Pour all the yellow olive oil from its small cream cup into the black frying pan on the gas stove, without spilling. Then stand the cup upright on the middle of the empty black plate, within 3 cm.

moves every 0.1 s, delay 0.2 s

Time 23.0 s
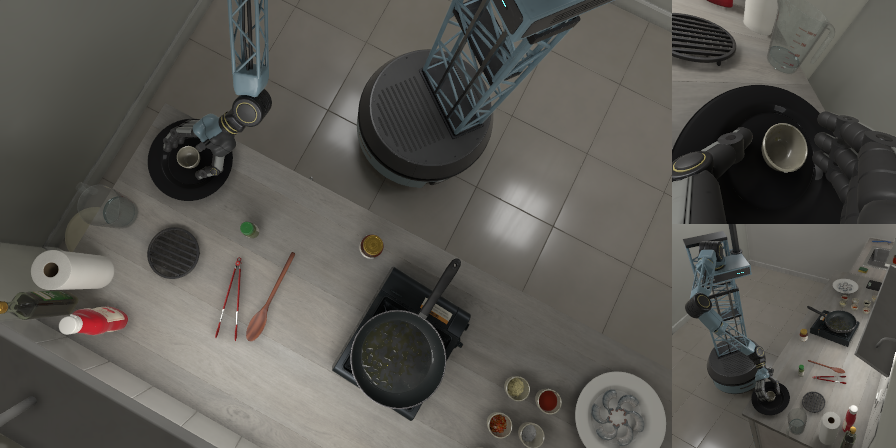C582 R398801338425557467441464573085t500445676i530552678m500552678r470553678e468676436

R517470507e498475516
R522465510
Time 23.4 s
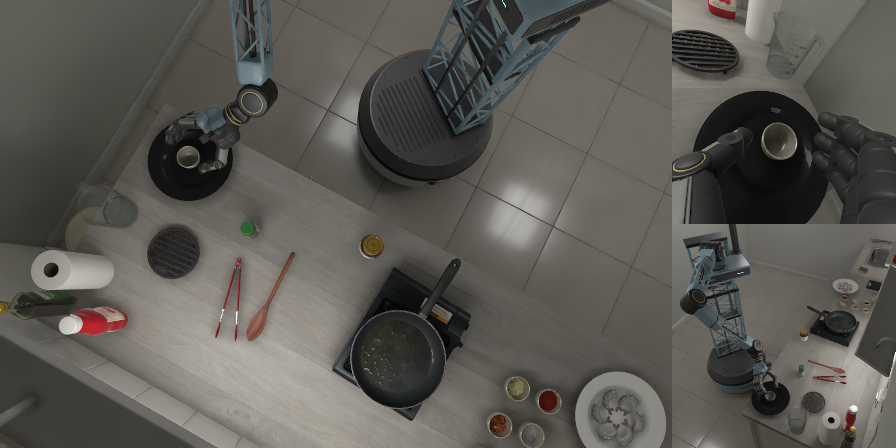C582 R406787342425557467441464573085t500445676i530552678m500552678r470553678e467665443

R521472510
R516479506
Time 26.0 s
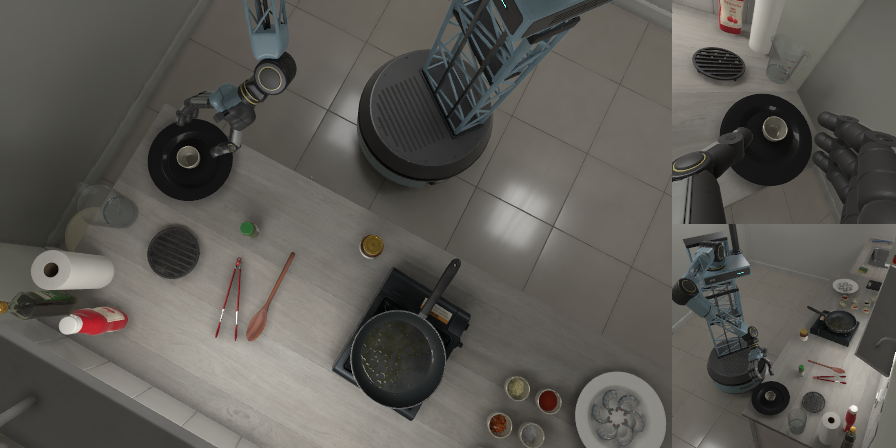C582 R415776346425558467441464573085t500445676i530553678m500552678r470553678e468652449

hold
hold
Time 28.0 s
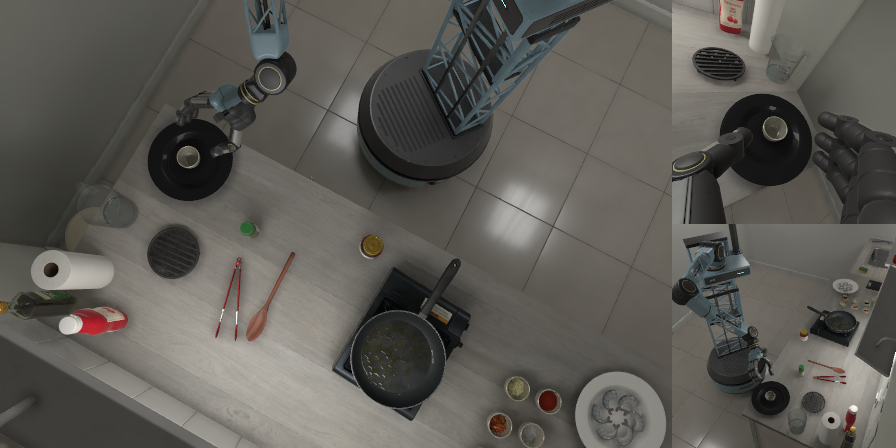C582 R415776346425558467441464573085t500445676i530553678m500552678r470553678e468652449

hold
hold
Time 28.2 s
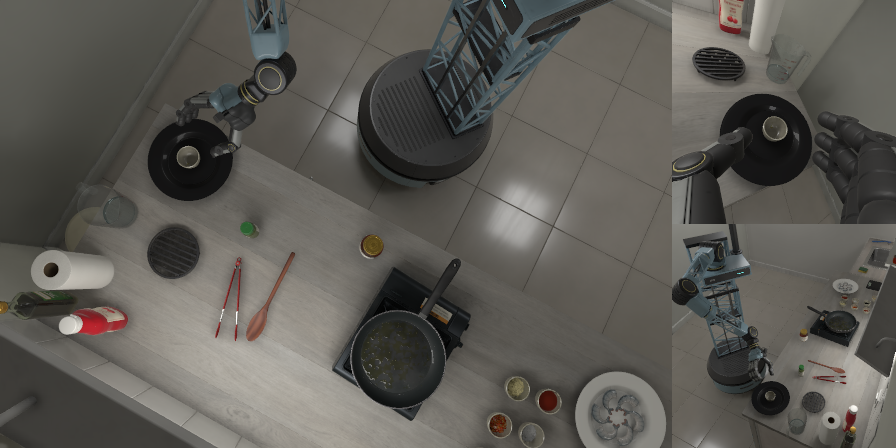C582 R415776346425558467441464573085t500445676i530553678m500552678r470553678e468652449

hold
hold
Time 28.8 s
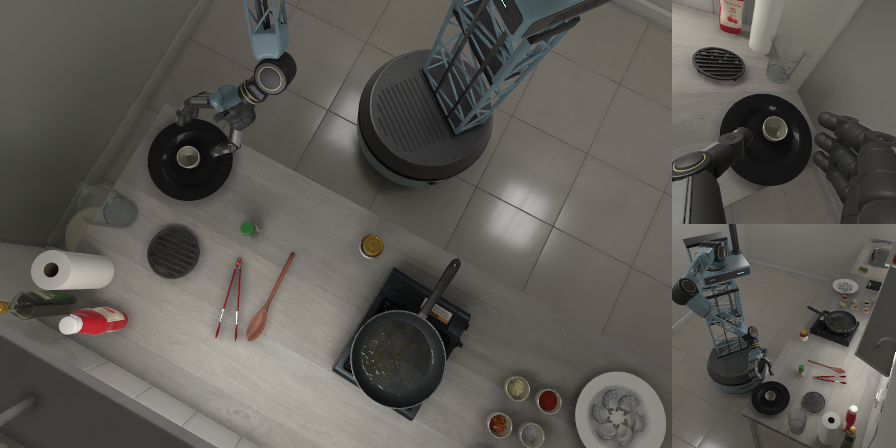C582 R415776346425558467441464573085t500445676i530553678m500552678r470553678e468652449

hold
hold
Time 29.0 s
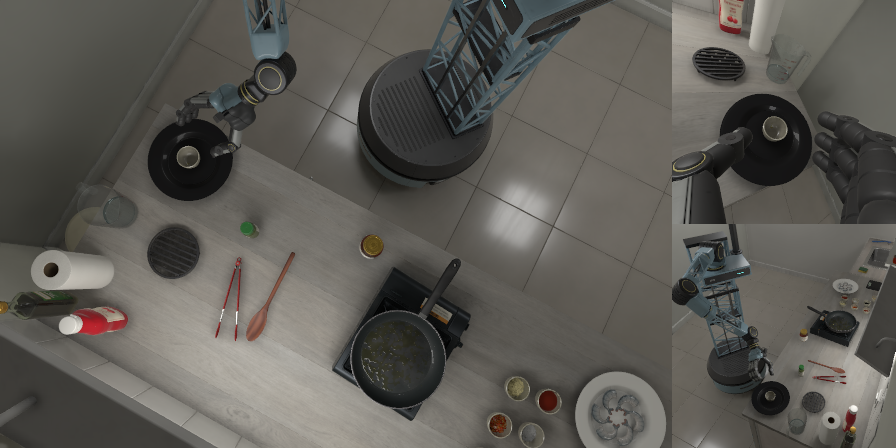C582 R415776346425558467441464573085t500445676i530553678m500552678r470553678e468652449

hold
hold
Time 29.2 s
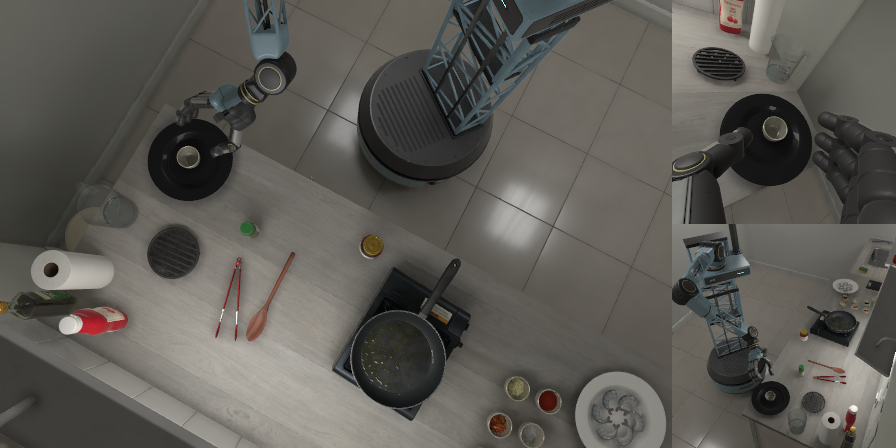C582 R415776346425558467441464573085t500445676i530553678m500552678r470553678e468652449

hold
hold
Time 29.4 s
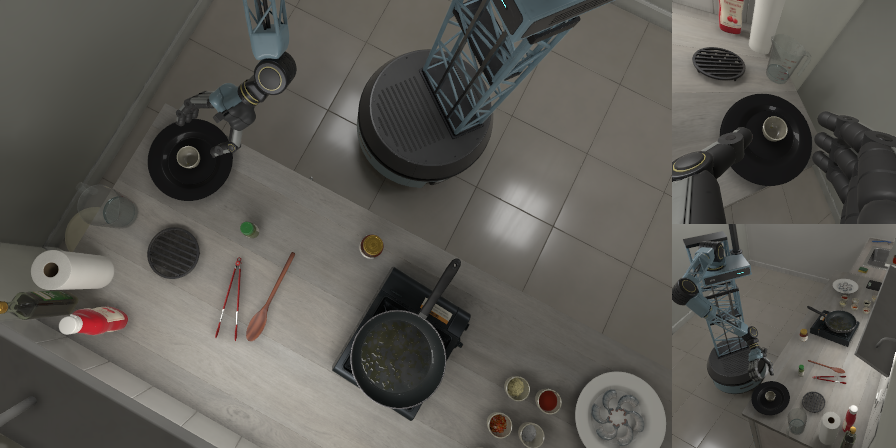C582 R415776346425558467441464573085t500445676i530553678m500552678r470553678e468652449

hold
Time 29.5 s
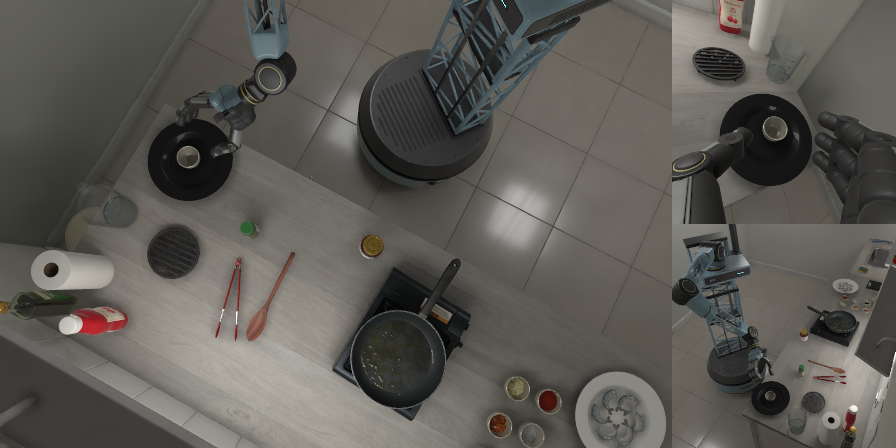C582 R415776346425558467441464573085t500445676i530553678m500552678r470553678e468652449

hold
hold
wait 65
done
